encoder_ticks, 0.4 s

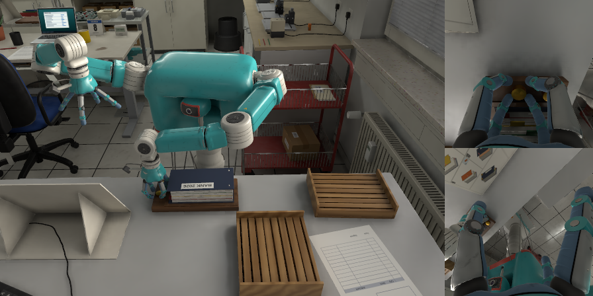R joints 101 84 -57 115 -58 108 51, 357 -302 1063, -1 2 -100, -98 -19 1, 126, tips 0 -72 124, 96 0 109, 0 72 124, -96 0 109. L joints 94 8 -80 74 -92 83 -39, 417 -88 782, 0 1 -100, -56 -83 -1, 34, tips 0 24 123, 23 0 123, 0 -23 123, -23 0 123. Torso joints 322. Base. Camera 1230 325 1583, -80 -17 -57, -19 98 -2
3196,3007,1400,3360,1392,3276,2626,126,0,-72,124,96,0,109,0,72,124,-96,0,109,3120,2135,1138,2889,1003,2992,1599,34,0,24,123,23,0,123,0,-23,123,-23,0,123,322,0,0,2048

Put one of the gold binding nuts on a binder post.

3196,3006,1400,3360,1392,3276,2626,126,0,-72,124,96,0,108,0,72,124,-95,0,109,3116,2145,1136,2907,1000,2990,1606,27,0,20,123,17,0,123,0,-19,123,-19,0,123,322,0,0,2048
